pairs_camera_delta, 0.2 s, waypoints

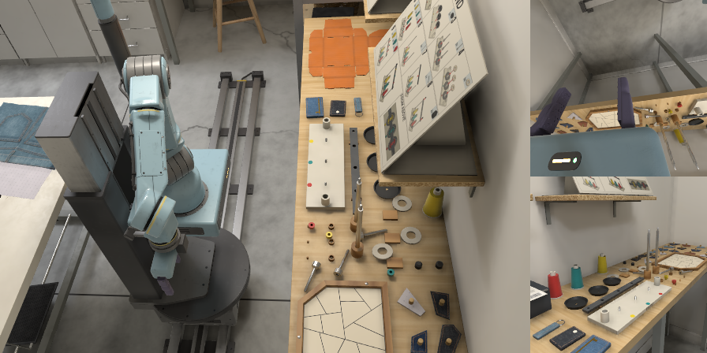R -210 198 1172, 10 63 77, 8 -77 63, 72. Base. Camera 1169, -10 -63 -77

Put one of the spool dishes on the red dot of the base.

position x=+11 y=-4 z=+6 rotation rx=-0.6 ry=-0.4 rz=-0.6 grip=-40 | base forward=+0 left=+0 turn_left=+0.0
